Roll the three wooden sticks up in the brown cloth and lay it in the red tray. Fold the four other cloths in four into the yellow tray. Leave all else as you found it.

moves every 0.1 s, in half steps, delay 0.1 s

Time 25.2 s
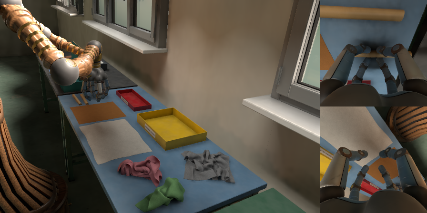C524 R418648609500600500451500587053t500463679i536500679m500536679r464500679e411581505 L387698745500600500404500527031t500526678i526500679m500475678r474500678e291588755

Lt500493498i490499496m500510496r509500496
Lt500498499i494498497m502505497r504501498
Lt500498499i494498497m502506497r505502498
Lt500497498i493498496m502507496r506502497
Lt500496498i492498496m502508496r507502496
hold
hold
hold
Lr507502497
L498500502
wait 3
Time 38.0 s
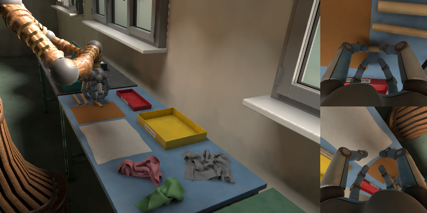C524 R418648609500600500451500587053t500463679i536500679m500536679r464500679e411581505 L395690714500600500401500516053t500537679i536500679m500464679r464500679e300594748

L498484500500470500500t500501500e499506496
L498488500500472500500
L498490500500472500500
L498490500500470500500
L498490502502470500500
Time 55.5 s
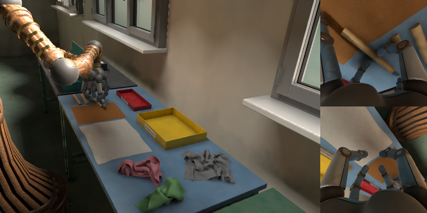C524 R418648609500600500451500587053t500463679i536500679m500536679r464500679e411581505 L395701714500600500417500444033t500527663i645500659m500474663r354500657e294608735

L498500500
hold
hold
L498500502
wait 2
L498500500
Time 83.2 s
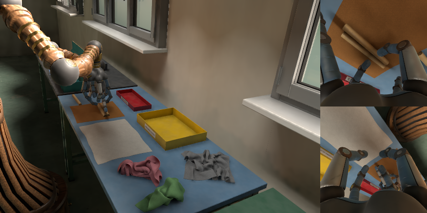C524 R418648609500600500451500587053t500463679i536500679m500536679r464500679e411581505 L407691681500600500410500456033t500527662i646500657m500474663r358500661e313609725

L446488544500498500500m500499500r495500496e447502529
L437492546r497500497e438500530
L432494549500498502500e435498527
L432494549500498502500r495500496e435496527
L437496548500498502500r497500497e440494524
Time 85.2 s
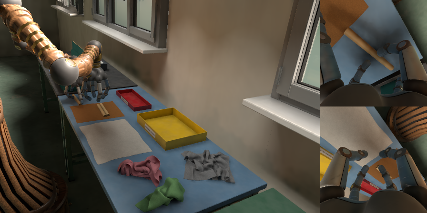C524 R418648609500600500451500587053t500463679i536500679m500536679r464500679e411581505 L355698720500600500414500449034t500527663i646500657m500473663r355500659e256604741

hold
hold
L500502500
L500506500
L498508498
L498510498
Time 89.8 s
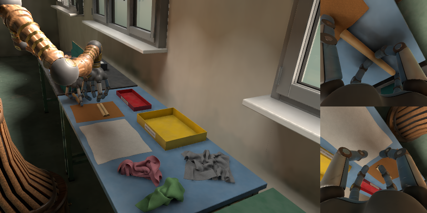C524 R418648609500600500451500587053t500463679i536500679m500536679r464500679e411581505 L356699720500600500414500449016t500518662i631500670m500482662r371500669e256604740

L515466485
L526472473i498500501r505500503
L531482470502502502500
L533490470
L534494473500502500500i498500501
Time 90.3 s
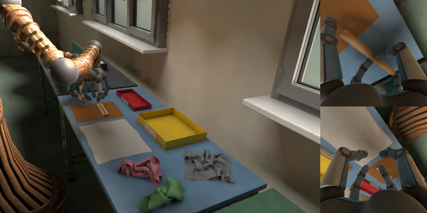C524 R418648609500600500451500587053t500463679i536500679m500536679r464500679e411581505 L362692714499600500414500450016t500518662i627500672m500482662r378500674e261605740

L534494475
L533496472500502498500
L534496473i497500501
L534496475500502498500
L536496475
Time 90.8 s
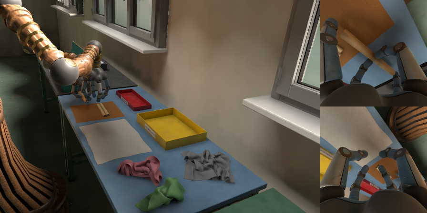C524 R418648609500600500451500587053t500463679i536500679m500536679r464500679e411581505 L372691707500600500413500451016t500518662i623500673m500482662r378500674e272609737

L536496473500502500500i498500501
L538496475
L538498475500502498500
L536498473e547500492
L536496473500502498500e549498492
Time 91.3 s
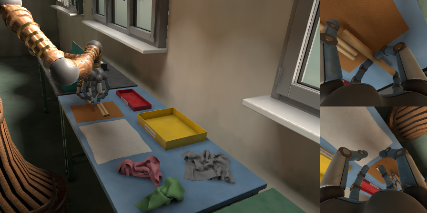C524 R418648609500600500451500587053t500463679i536500679m500536679r464500679e411581505 L383691700499600500412499453016t500518662i621500674m500482662r378500674e284611733

L538496475
L538498475500502498500
L538498475500504498500
L538498475
L536498475
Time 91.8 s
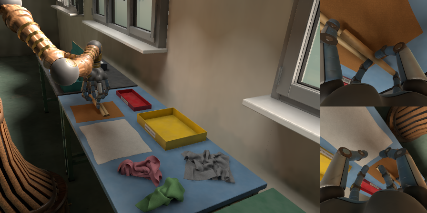C524 R418648609500600500451500587053t500463679i536500679m500536679r464500679e411581505 L395691693499600501411500455016t500518662i621500675m500482662r378500674e297611730

L536498475500502498500
L536498475
L534500475498502498500
L534504475498504498500e545490489
L531506478
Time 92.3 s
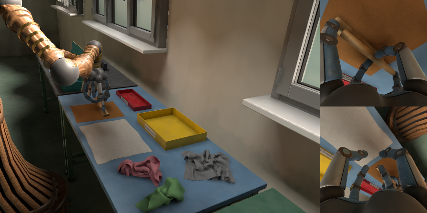C524 R418648609500600500451500587053t500463679i536500679m500536679r464500679e411581505 L405691685499600500410500456016t500518662i621500675m500482662r378500674e309610725

L524508483500502498500
L517506487500502498500
L512504492
L505500497
hold
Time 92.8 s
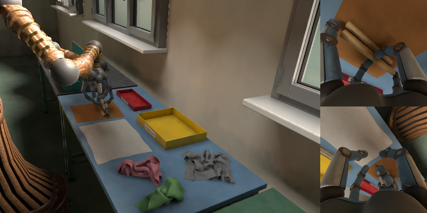C524 R418648609500600500451500587053t500463679i536500679m500536679r464500679e411581505 L412693681500600501409500458016t500518662i621500675m500482662r378500674e317609723

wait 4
L498498502
hold
hold
L498502502
L498506502
L498510500
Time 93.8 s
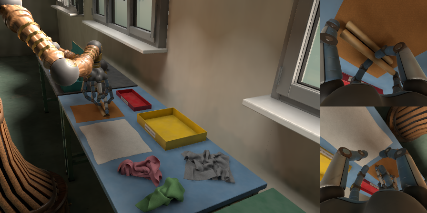C524 R418648609500600500451500587053t500463679i536500679m500536679r464500679e411581505 L412693681500600501409500458016t500518662i621500675m500482662r378500674e317609723

L498512498
L498512498
L498512500498500500500
L498510500
L498508500
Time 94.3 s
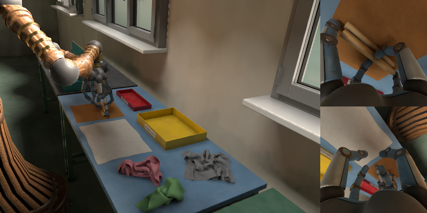C524 R418648609500600500451500587053t500463679i536500679m500536679r464500679e411581505 L412697681500600500409500458016t500518662i621500675m500482662r378500674e317610721

L498506500500500500500
L498504500
hold
hold
hold
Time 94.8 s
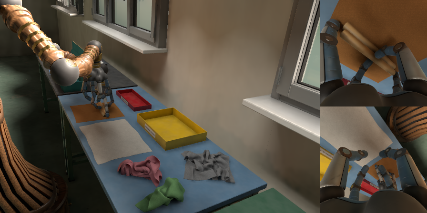C524 R418648609500600500451500587053t500463679i536500679m500536679r464500679e411581505 L412699681500600500409500458016t500518662i621500675m500482662r378500674e317610720

Lt500499500m500502499
Lt500499500m500501500
Lt500501500m500499500
Lt500502499m500498499
Lt500503499m500497499
Lt500503500m500497500
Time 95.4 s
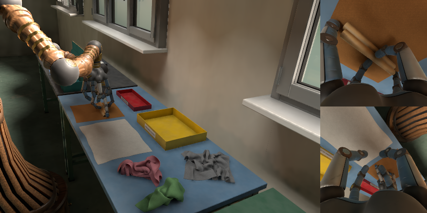C524 R418648609500600500451500587053t500463679i536500679m500536679r464500679e411581505 L412699681500600500409500458019t500520662i621500675m500481662r378500674e317610720

Lt500507501i510500494m500492501r490500494
Li516500490r485500491
Li519500488r485500490
Li515500490r488500491
Li509500493r490500493
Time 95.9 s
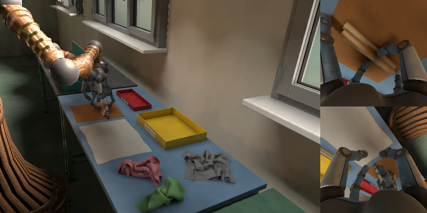C524 R418648609500600500451500587053t500463679i536500679m500536679r464500679e411581505 L412699681500600500409500458034t500527663i639500663m500473663r364500665e317610720

Li504500496
Li503500497r496500497
Li503500497
Li505500496r499500499
L496490501
L496474501i503500497
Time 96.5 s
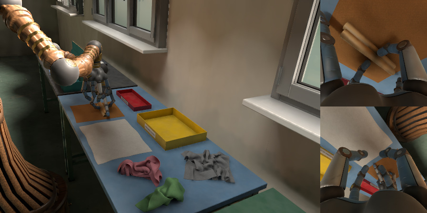C524 R418648609500600500451500587053t500463679i536500679m500536679r464500679e411581505 L412698681500600500409500458035t500527663i644500659m500472663r355500658e317610720

L497460505500504500500e508484518
L497450514500510500500
L500446529500516500500
L502450547500522502500
L504460556500524502500
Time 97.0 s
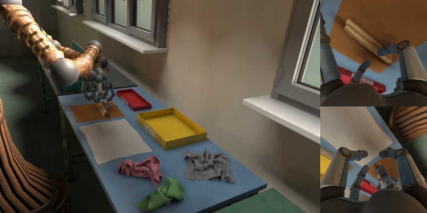C524 R418648609500600500451500587053t500463679i536500679m500536679r464500679e411581505 L412686685500600500406500467035t500527663i646500657m500472663r354500658e317606726

L502474549500526500500
L501484541500530500500
L502488537500532500500e510470529
L501490533500532500500
L501490533500530500500
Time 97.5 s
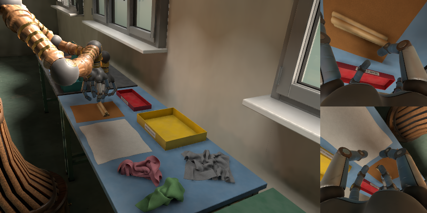C524 R418648609500600500451500587053t500463679i536500679m500536679r464500679e411581505 L414681698500600500400500495035t500527663i646500657m500472663r354500658e317599735

L502492531500530502500
L500492529500532500500
L500492527500532500500
L501494525498532500500
L503496523498532500500e511474517
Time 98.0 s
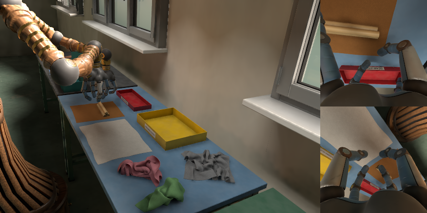C524 R418648609500600500451500587053t500463679i536500679m500536679r464500679e411581505 L414679706499600500404499526035t500527663i646500657m500472663r354500658e318593741

L503496523500532500500
L502496521500532500500
L503496517500530500500
L503498515500530500500
L503500515500532500500
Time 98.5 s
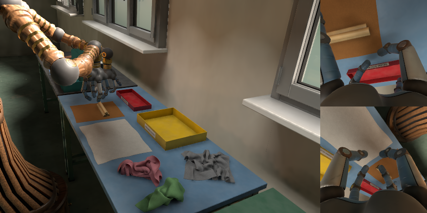C524 R418648609500600500451500587053t500463679i536500679m500536679r464500679e411581505 L416678711499600500416500555035t500527663i646500657m500472663r354500658e319587745

L501502515500532500500
L501502513500532498500
L504502511500532498500
L504504511500532500500e516482503
L502504509500530500500
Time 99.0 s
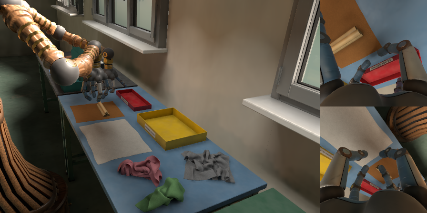C524 R418648609500600500451500587053t500463679i536500679m500536679r464500679e411581505 L417679715500600500438500579035t500527663i646500657m500472663r354500658e321583747

L502504509500526500500
L501502506498520500500
L500502502498514500500
L498502502500508498500
L498500502
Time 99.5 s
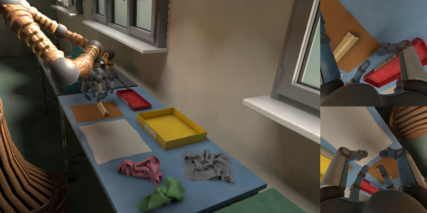C524 R418648609500600500451500587053t500463679i536500679m500536679r464500679e411581505 L418681717499600499456500590035t500527663i646500657m500472663r354500658e323581748

hold
L498498500500500500500
hold
Lt500502500i501500499m500498501
Li496500503m500497502
Lt500502500i496500503m500497502
Lt500502500i496500503m500497502
Lt500502500i496500503m500496502
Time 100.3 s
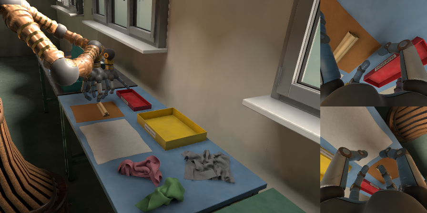C524 R418648609500600500451500587053t500463679i536500679m500536679r464500679e411581505 L418681717500600500456500590040t500529663i642500660m500470665r354500658e323581748

Lt500502500i496500503
Lt500502500i496500503m500496502
Lt500502500i496500503m500496502
Lt500502500i496500503
Lt500502500i496500503m500496502
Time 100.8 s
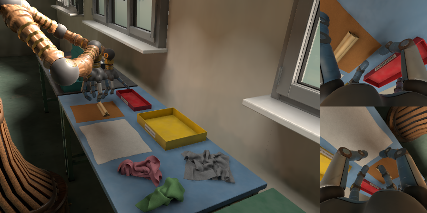C524 R418648609500600500451500587053t500463679i536500679m500536679r464500679e411581505 L418681717500600500456500590048t500533663i637500664m500464668r354500658e323581748

Lt500503501i496500503m500496502
Lt500504502i496500503
Lt500506503i496500503m500496501
Lt500505503i496500503m500496501r499500499
Lt500503503i496500503r504500503
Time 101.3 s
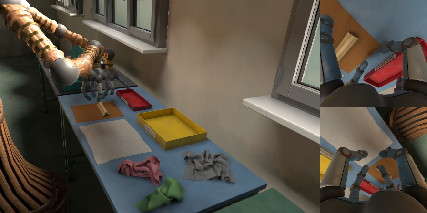C524 R418648609500600500451500587053t500463679i536500679m500536679r464500679e411581505 L418681717500600500456500590060t500539666i631500668m500459670r354500658e323581748

Li496500503m500498501
Lt500501502i496500502r504500503
Lt500501502i496500502m500499501r504500503
Lt500501502i496500502m500499501r504500503
Lt500501502i496500502m500499501r504500503
Lt500502502i496500502m500499501r504500503
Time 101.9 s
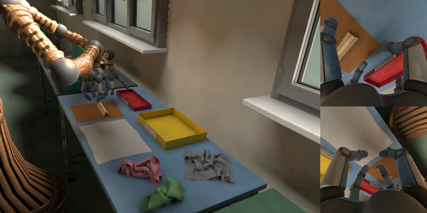C524 R418648609500600500451500587053t500463679i536500679m500536679r464500679e411581505 L418681717500600500456500590066t500542670i625500672m500456671r361500663e323581748

Lt500502502i496500502m500499501r504500503
Lt500503502i496500502m500499501r504500503
Lt500503502i496500502m500499501r504500503
Lt500503502i496500502m500499501r504500503
Lt500503502i496500502m500499501r504500503
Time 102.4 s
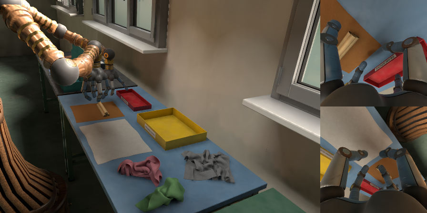C524 R418648609500600500451500587053t500463679i536500679m500536679r464500679e411581505 L418681717500600500456500590072t500546674i618500676m500454673r367500667e323581748

Rt500492500i494500501m500507500 Lt500503502i496500502m500499501r504500503
Ri488500495 Lt500503502i496500502m500499501r504500503
Ri487500495m500507500 Lt500503502i496500502m500499501r504500503
Ri487500494 Lt500503502i496500502m500498501r504500502
Ri488500494 Li496500502r504500502
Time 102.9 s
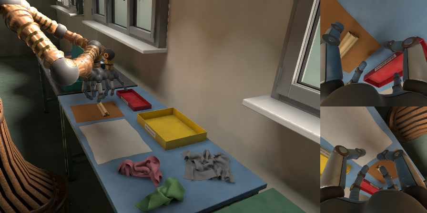C524 R418648609500600500451500587068t500455679i525500675m500543679r464500679e411581505 L418681717500600500456500590079t500551677i613500679m500452675r373500672e323581748

Ri488500493 Lt500503501i496500502r504500502
Ri489500493 Lt500503501i496500502m500499501r504500502
Ri489500492 Lt500502501i496500502m500499501r504500502
Ri489500492 Li495500502m500499501r504500502
Ri490500492 Li495500502m500499501r504500502
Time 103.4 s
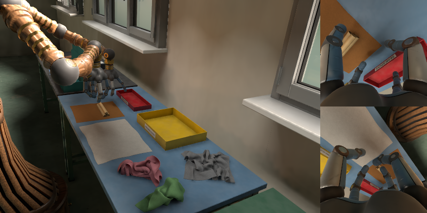C524 R418648609500600500451500587070t500455679i507500664m500544679r464500679e411581505 L418681717500600500456500590084t500555679i607500682m500450676r379500675e323581748

Ri490500491 Li495500502m500499501r504500502
Ri491500491 Li495500501m500499501r504500502
Ri491500491 Li495500501m500498501r504500502
Ri491500491 Li495500501r504500502
Ri492500490 Li495500501m500498501r504500502
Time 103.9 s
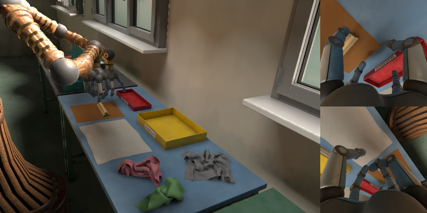C524 R418648609500600500451500587070t500455679i493500651m500544679r464500679e411581505 L418681717500600500456500590086t500555679i599500684m500448677r384500677e323581748

R495498503i492500490 Li495500501r504500502
Ri493500490 Li495500501r504500502
Ri493500490 Li495500501m500498501r504500502
Ri494500489 Li495500501r504500502
Ri494500489 Li495500501r504500502
